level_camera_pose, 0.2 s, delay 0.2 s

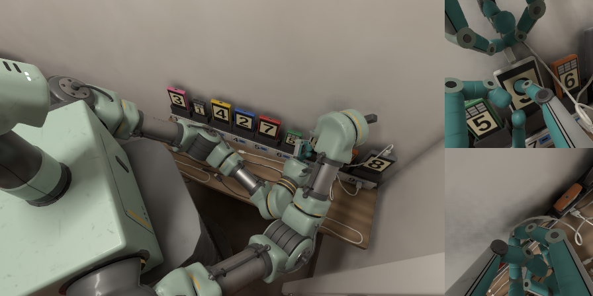R 276 679 421, 20 83 53, -22 56 -80, 14, tips 0 28 100, 7 -3 139, -8 -3 139. L 260 744 403, 64 -7 77, 75 -17 -64, 10, tips 0 1 147, 16 -10 108, -17 -10 108. Base. Camera 1705, -4 88 48, 100 5 0
R569670355520583553478556420014t500500500i500500500m500500500 L565686351564493577575483436010t500500500i500500500m500500500 B500500500

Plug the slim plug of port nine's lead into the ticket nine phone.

R569672355520583552478556420000t500499500i491504498m510503497 L566686352564493577575482436012t500504501i500500501
